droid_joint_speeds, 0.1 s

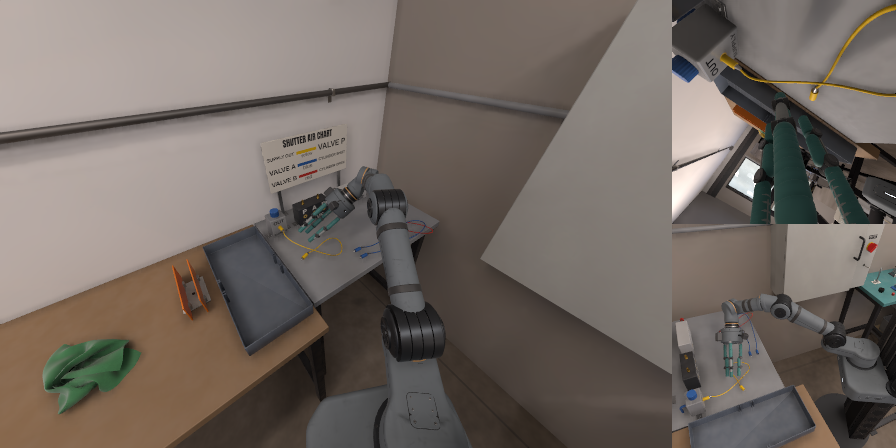R joints 14 -9 56 53 15 106 -55, 666 153 91, -12 77 -63, 7 -63 -78, 43. Torso joints 672. Head -10 40. Camera 24 154 657, 76 -13 -64, -17 -99 0

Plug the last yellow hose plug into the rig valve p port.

[0.02, -0.03, 0.37, -0.77, -0.74, 0.94, -0.75, 0.66, 0.001, 0.00, 0.00]
